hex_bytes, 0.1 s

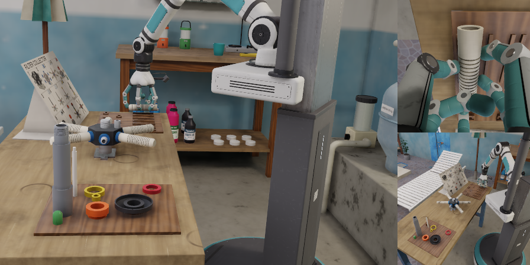R -217 442 1945, -1 100 0, -72 0 -69, 54, tips 0 -20 145, 42 -12 148, 16 22 148, -35 47 147, 20 7 93. Base. Camera 482, 2 27 96, 100 -6 0

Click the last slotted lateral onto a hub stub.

8948AF7717FD7F8799BF5800800800800800800800800800800800800800800800800800800
